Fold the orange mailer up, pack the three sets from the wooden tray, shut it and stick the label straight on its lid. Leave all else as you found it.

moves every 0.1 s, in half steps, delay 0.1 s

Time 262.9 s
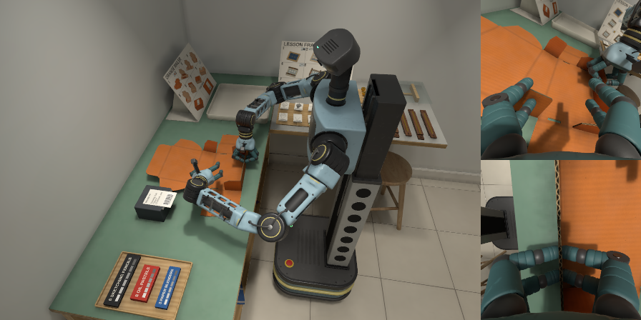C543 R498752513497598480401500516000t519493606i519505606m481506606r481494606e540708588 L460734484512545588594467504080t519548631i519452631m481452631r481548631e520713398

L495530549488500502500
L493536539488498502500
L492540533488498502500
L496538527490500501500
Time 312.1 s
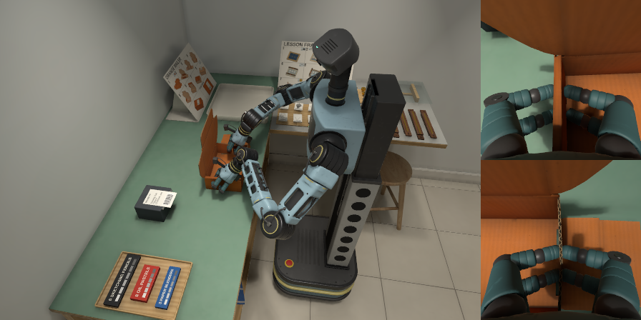C543 R481752535451587507513500599000t519494607i519506607m481506607r481493607e551715593 L466752478437577501516511598006t519510608i519488609m481490607r481515608e526725407

L502522498
L502522498
L502522498
L502524498
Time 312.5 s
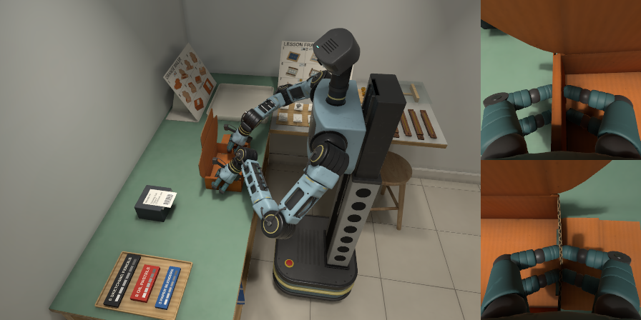C543 R481752535451587507513500599000t519494607i519506607m481506607r481493607e551714593 L466753478438579501516511598006t519509607i519487609m481490608r481515608e526725407

hold
L500524498
hold
hold
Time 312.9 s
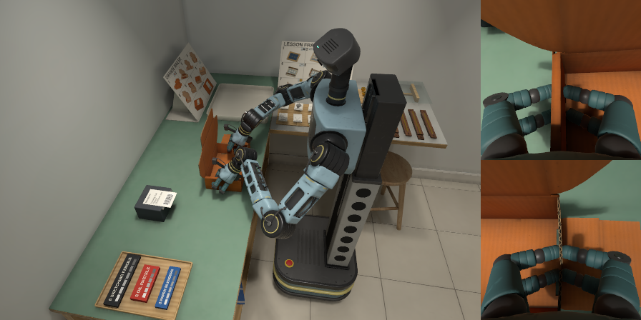C543 R481752535451587506513500599000t519494607i519506607m481506607r481493607e551715593 L466753478439579501516511598006t519509607i519487609m481490608r481515608e526725408

hold
L499514496
L499504496
L499500496
L500496498501500508500
L500492498
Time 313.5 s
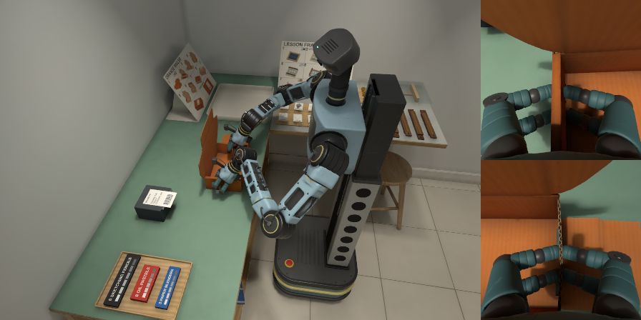C543 R481752535451587506513500599000t519494607i519506607m481506607r481493607e551715593 L466753478439579501516511598006t519509607i519487609m481489608r481515608e526725408

L502490498
L502496500501500504500
L502502500
L502506500
